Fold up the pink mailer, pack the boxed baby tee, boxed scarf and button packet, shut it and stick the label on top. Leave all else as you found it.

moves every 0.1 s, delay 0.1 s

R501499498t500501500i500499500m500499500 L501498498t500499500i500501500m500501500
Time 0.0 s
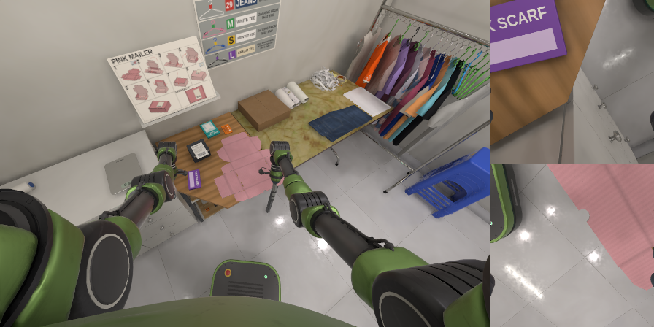C557 R538725361500600500509500600126t500425646i512574647m488574647e549640297 L406733366500600500491500400126t500575645i512426647m488426647e429634311

R502500497501504502500t500509500i500491500m500491500 L507498498501495498500t500491500i500509500m500509500
R505500495503511504500t500512500i500488500m500488500 L516497498502488495500t500488500i500512500m500512500
R508501493505518506500t500511500i500489500m500489500 L524496498503482492500t500489500i500511500m500511500
R510500493506521507500t500510499i500490499m500490499 L529496498504479491500t500489500i500511500m500511500
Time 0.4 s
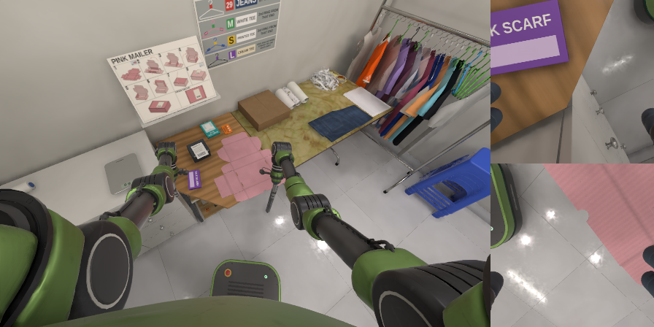C557 R539725360497600503519498598109t500436646i512562647m488562647e552643293 L410732366504600502502502400110t500564646i512437647m488437647e429636309

R510500492506522507500t500511500i500489500m500489500 L530496498505478490500t500489500i500511500m500511500
R510500492506522507500t500511500i500489500m500489500 L531496498505478490500t500489500i500511500m500511500
R509501492506522507500t500503500i500497500m500497500 L530496499504477490500t500499500i500500499m500500499
R509502493506522508500t500514500i500489500m500489500 L530497499504477489500t500491500i500507500m500507500
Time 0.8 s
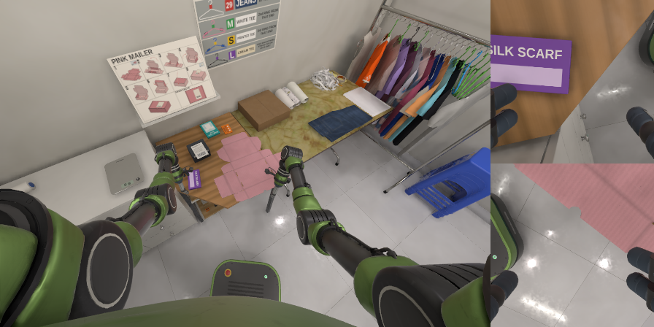C557 R541725358491599510540494591088t500447646i512552647m488552647e555648286 L419732367513599508525505403088t500553646i512448647m488448647e430641303

R509502493506522508500t500502500i500499500m500499500 L530497499504478489500t500497500i500504500m500504500
R509501493507522508500t500515499i500489500m500489500 L530497498505478489500
R509501492507522507500t500498500i500501500m500501500 L530497498505478490500t500494500i500506500m500506500
R509501492506522507500 L530497498505477490500t500483498i500514499m500514499
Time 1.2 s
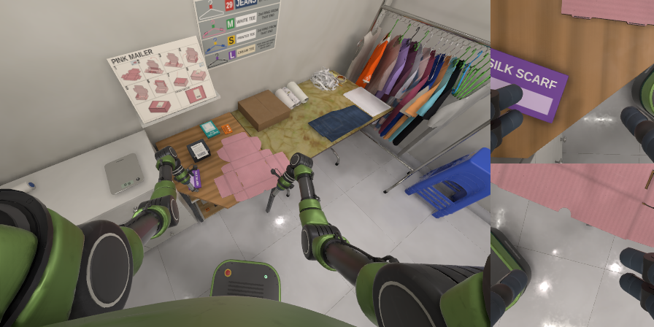C557 R544726356486597521565493575070t500457646i512544647m488544647e558654273 L431731367521596519552505415080t500549646i512452647m488452647e433648293

R509501492506522507500 L531497499504478490500t500495500i500504500m500504500
R509501493506522507500 L531497499504478489500t500505500i500496500m500496500
R509502493506522507500 L531498499505478489500
R509502493507522507500 L530498499505477489500
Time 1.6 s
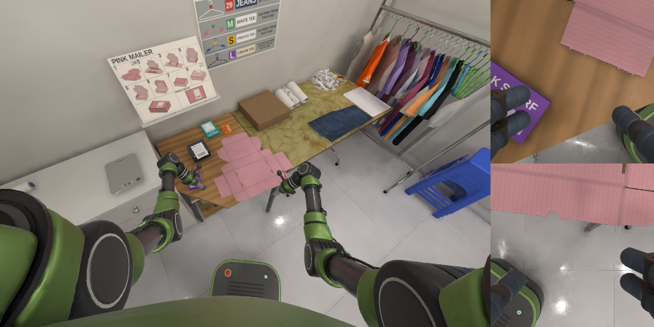C557 R547726355485594531583494556079t500452646i512548647m488548647e559657263 L441730368526592529573501432075t500547646i512454647m488454647e436653284

R508502492507522508500 L530497499505477490500
R508502492507522508500 L530497499505477490500
R508501492506522507500 L530497498505478490500
R508501492506522507500 L530498498505478490500
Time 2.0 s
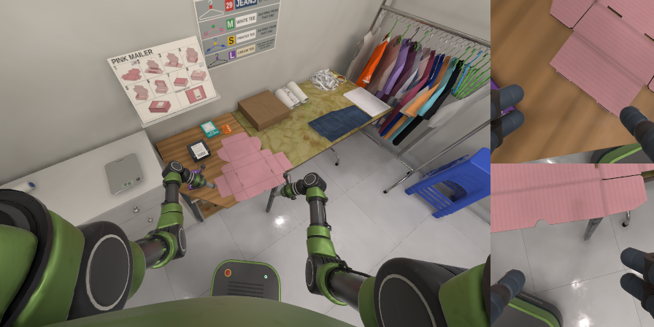C557 R549727353486590541594498535079t500452646i512548647m488548647e559659254 L450729368527588540587496451080t500549646i512452647m488452647e440656275

R508501493506522507500 L530498499505478490500
R508502493507522507500 L531498499505478490500
R508502493507522507500 L524498498504482491500
R508502492507522507500 L515498498
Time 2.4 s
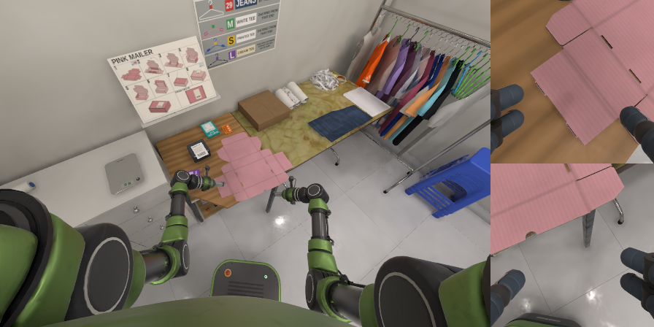C557 R552728351491586549599505510079t500451646i512548647m488548647e557660245 L460729368525583551596487474080t500549646i512452647m488452647e443659265

R507501493506522507500
R507502493506522507500
R505501495505517506500
R504501496504511503500
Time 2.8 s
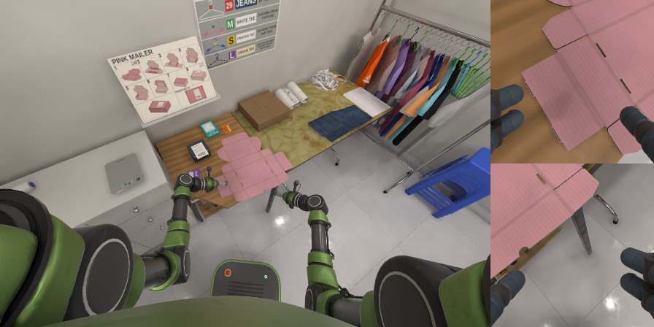C557 R555728349498582557598514483079t500451646i512548647m488548647e555660234 L462728368524581553597484480080t500549646i512452647m488452647e445659261

hold
R501499499501501500500
hold
hold
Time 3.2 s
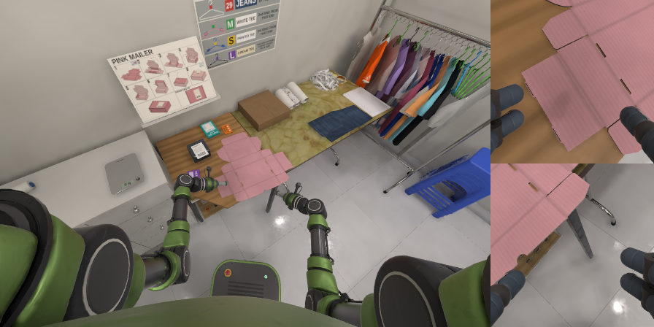C557 R555728349499581559597516480079t500451646i512548647m488548647e555659233 L462728368525581553597484479080t500549646i512452647m488452647e445659261

hold
L500499499500499500500 B501495505
B503486512
R501500499 B505476520
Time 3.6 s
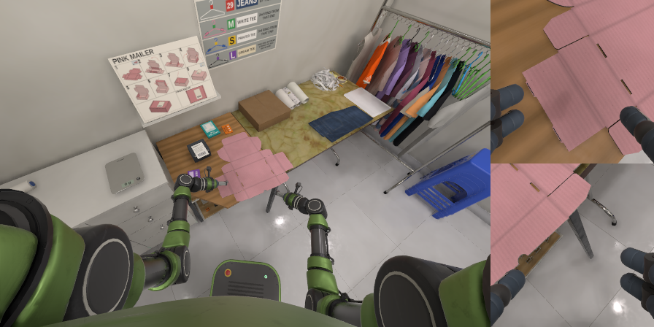C557 R556728349499581559597515480079t500451646i512548647m488548647e555660232 L463728368524581553597484480080t500549646i512452647m488452647e445659261

B506468528
B508460535
R502500499 L502499499 B510452542
B512446548
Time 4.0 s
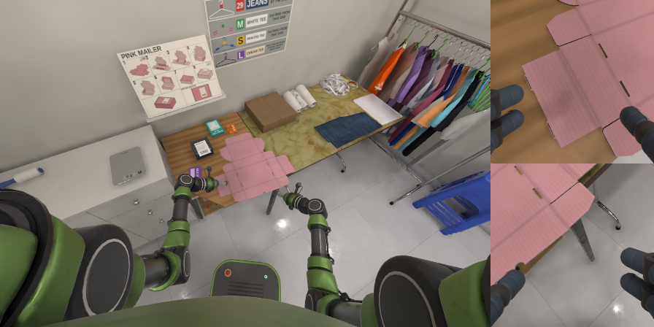C557 R556728349499581559597515480079t500451646i512548647m488548647e555660233 L463728369524581554597484480080t500549646i512452647m488452647e445659261

B513441553
B515437556
B516433559
B516431561
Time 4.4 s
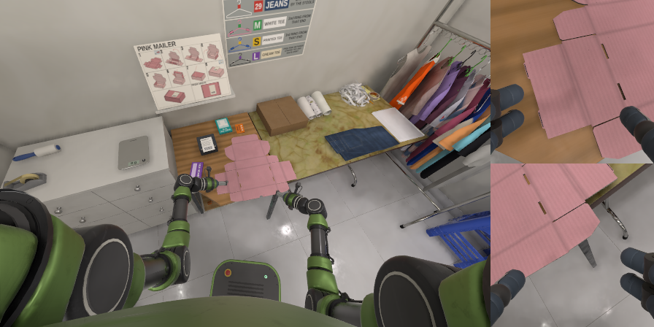C557 R556728350499581559597515480079t500451646i512548647m488548647e555660233 L463728369524581554597484480080t500549646i512452647m488452647e445659261

B516431561
B516432560
B516434558
B514437556
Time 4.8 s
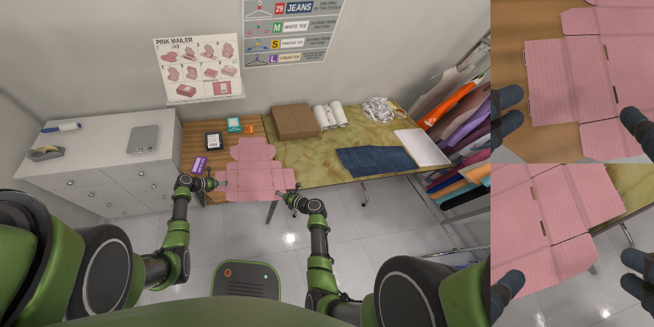C557 R555728350499581559597516480079t500452646i512548647m488548647e554660233 L462728369524581554597484480080t500549646i512452647m488452647e444659261

B513441552
B512447547
B510454541
B508462534
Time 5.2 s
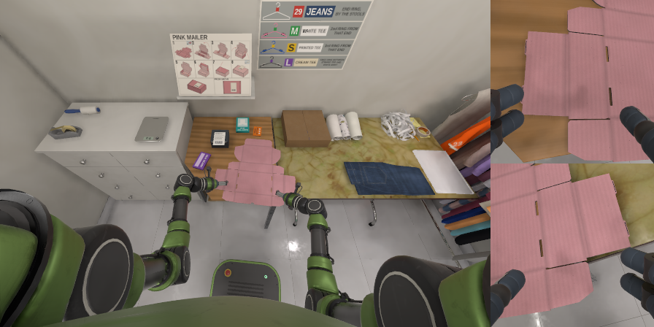C557 R555728349499581559597516480079t500451646i512548647m488548647e551660232 L462728368524581554597485480080t500549646i512452647m488452647e442659262

B506470526
B504479519
B502488511
hold
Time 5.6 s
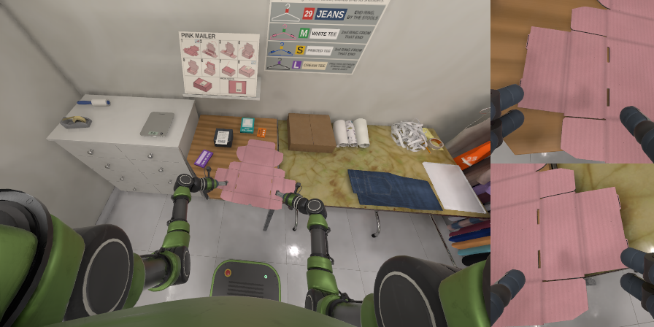C557 R554729349499581559597516480079t500451646i512548647m488548647e553659232 L461728368524581553597485480080t500549646i512452647m488452647e443659260

hold
hold
hold
hold
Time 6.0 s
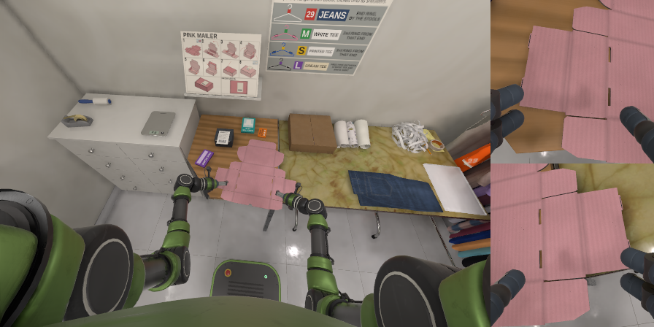C557 R556728349499581559597515480079t500451646i512548647m488548647e555659233 L463728368524581554597484480080t500549646i512452647m488452647e445659261

hold
hold
hold
Re500504499 Le500504499
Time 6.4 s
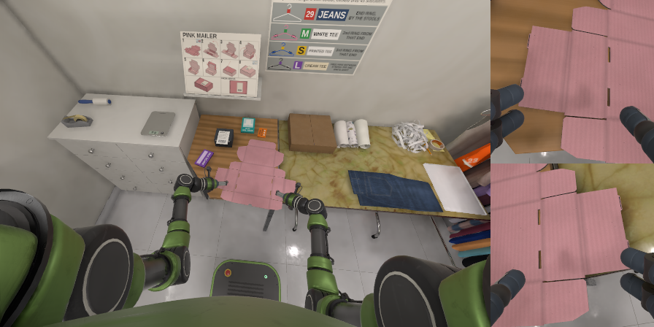C557 R555728349499581559597516480079t500451646i512548647m488548647e554659233 L462728368524581553597484480080t500549646i512452647m488452647e444659261

hold
R500499499e499510497 L500499499e500510497
Re499512497 L500498499e501512497
Re499515496 Le501516496
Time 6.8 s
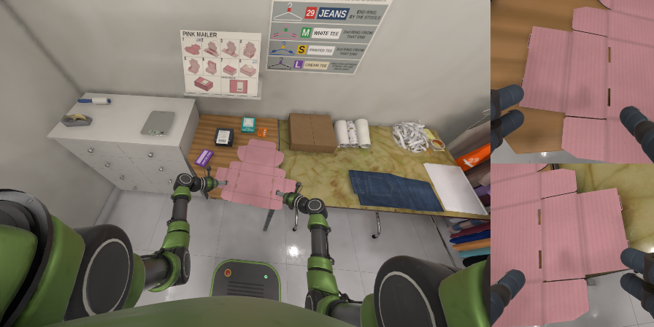C557 R555726349499581559597515480079t500451646i512548647m488548647e554659232 L462726368524581553597484480080t500549646i512452647m488452647e445659260

R500498499e499516496 Le501517496
Re499518496 Le501519496
Re499520496 Le501521496
Re499522497 Le501523496
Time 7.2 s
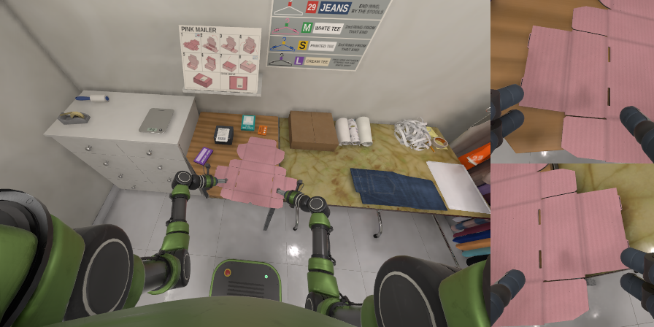C557 R555720349499581559597516480079t500451646i512548647m488548647e554659230 L462720368524581553597484480080t500549646i512452647m488452647e445659258

Re499524497 Le501524497
Re499525497 Le500526497
Re499526497 Le500527498
Re500527498 Le500527498
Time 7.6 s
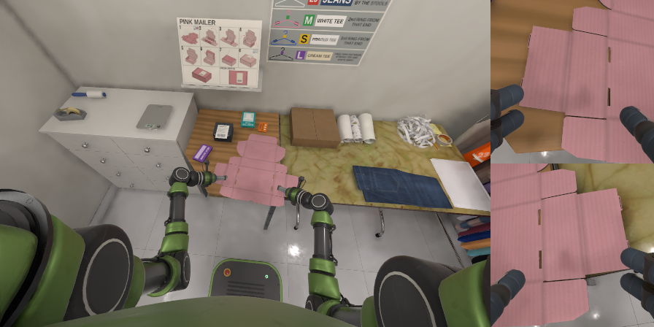C557 R555711349499581559597516480079t500451646i512548647m488548647e554659229 L462711368524581554597484480080t500549646i512452647m488452647e445660257

Re500527499 Le500527499
Re500527500 Le500527500
Re500527500 Le500527500
Re500527501 Le500527501
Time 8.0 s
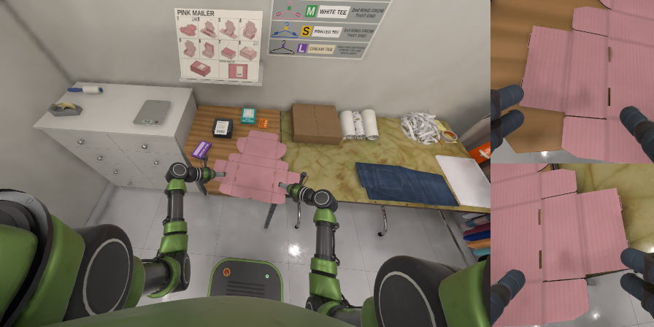C557 R555702349499581559597516480079t500451646i512548647m488548647e554659229 L462702368524581553597484480080t500549646i512452647m488452647e445660257

Re500527502 Le500527502
Re501527502 Le500527503
Re501527503 Le500527503
Re501527504 Le499527504
